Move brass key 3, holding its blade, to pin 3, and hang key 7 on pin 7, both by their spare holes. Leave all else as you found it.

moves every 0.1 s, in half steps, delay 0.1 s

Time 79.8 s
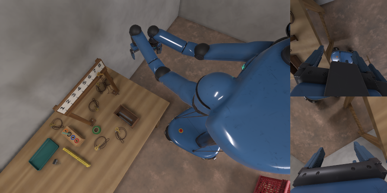C567 R499733428500600500415500447094e570683393 L471729427500600500585500553094e512694363

hold
L495506487502498502500
L484516467504494504500
L477524450506490503500
L473528437509488505500
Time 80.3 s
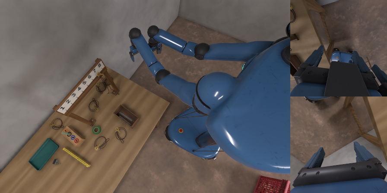C567 R499733428500600500415500447094e570683393 L468732421498600503582500557094e512700357

L476528428509488507500
L480526422509488507500
R502498500 L485524419509488507500
L489520419509488507500
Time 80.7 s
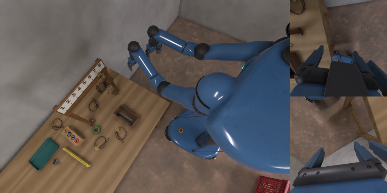C567 R499733428500600500415500447094e570682393 L464738406493599509577500564094e515710346

L495516416509488507500
L501512413507486507500
L507506415507486507500
L511502414507488509500
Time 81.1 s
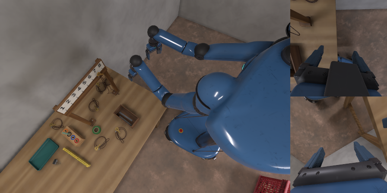C567 R499733428500600500415500447094e570683393 L464741385485598515569500572094e523723327

L515500416507488509500
L519496417507488507500
L526492419507488507500
L530488420505488508500
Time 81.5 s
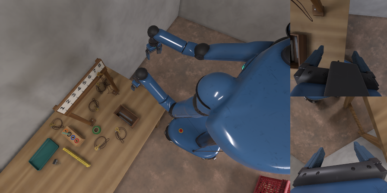C567 R499733428500600500415500447094e570683393 L469740366476595520563500578094e535729313

L530486424505488508500
L529484433505490508500
L528484445505490508500
L526486457503492506500
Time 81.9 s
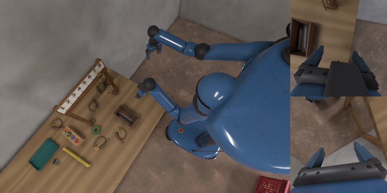C567 R499733428500600500415500447094e570683393 L476736351469593521556500583094e546732303

L517490472500496502500
hold
hold
hold
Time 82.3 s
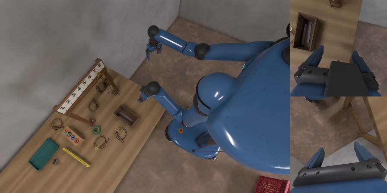C567 R499733428500600500415500447094e570683393 L478735347467592521554500584094e549732301

hold
R500498498 L500498500
R500488498e500490500 L500488498e502490500
R500472500e500474500 L500474498e502474498
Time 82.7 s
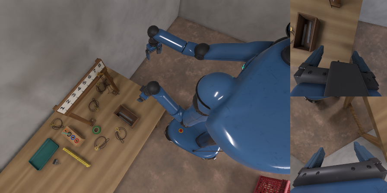C567 R499732428500600500415500447094e570682393 L478734347467592521554500584094e549731302

R500460500e500462500 L500460500e500462500
R502450500e500458500 L502450500e496458502
R502450500e500458500 L502450500e496458502
R500454500e500458500 L500454500e498460502
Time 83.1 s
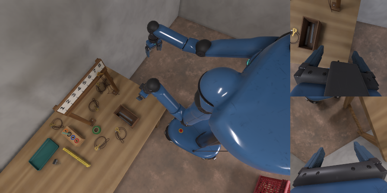C567 R499722428500600500415500447094e570673393 L478724347467592521554500584094e548722302

R500460500e500460500 L500460500e500460500
R500460500e500460500 L500460500e502460498
R502466500e500462500 L500466500e506460495
R500478500e502468500 L500478500e509466493
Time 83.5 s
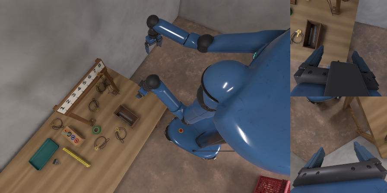C567 R499714428500600500415500447094e570666393 L478716347467592521554500584094e548715302

hold
hold
R500500500
hold
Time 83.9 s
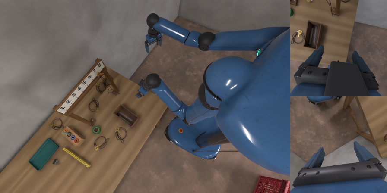C567 R499712428500600500415500447094e570662393 L478714347468592521554500584094e549711301

hold
hold
B500499502
B500497506
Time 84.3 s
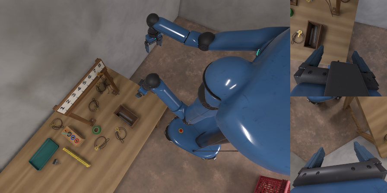C567 R499712428500600500415500447094e570662393 L478714347467592521554500584094e549711301

B501495511
B501492516
B501490521
B501488526
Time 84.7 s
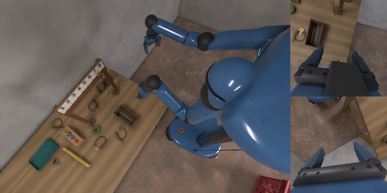C567 R496712425500600500418500443094e569662393 L479714343467592519550500587094e552711301

B502486530
B502483534
B502482539
B502480544
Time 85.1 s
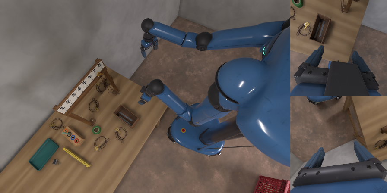C567 R490712417500600500425500434094e566662393 L482714334465592516540500591094e559711300

B503478547
B504475551
B504474555
B504473559
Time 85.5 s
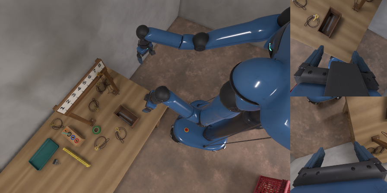C567 R483712404500600500436500423094e562662393 L488714320463592510525500597094e570711299

B504471562
B504469565
B505468568
B505467571
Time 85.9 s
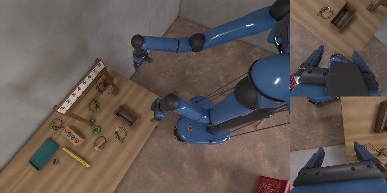C567 R477712386500600500453500412094e556662391 L499714305461592502505500600094e583711301

B505465574
B506464576
B506464578
B506463579
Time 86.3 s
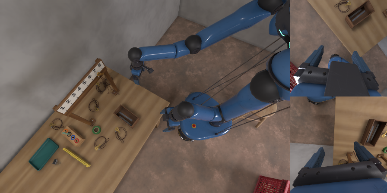C567 R475712365500600500475500403094e551662388 L515714291462592493482500598094e598711307

L500500500 B506462581
B507461583
B507461583
B506461583
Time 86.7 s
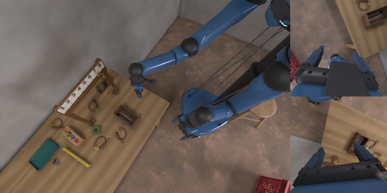C567 R478712341500600500500500400094e546662383 L536714281465592484457500590094e612711317

B506461584
B507461584
B507461584
B506461583
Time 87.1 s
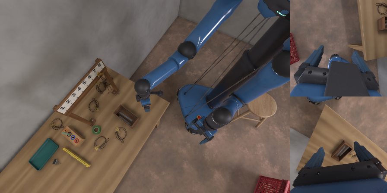C567 R488712319500600500527500404094e542662377 L559714275470592475435500576094e623711330

B506461583
B507462582
B506463580
B506463579
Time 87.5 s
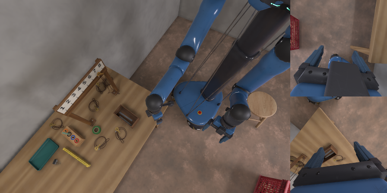C567 R502712300500600500550500414094e540662370 L582714276478592468418500557094e631711346

B506464577
B506465575
B505466572
B505467569
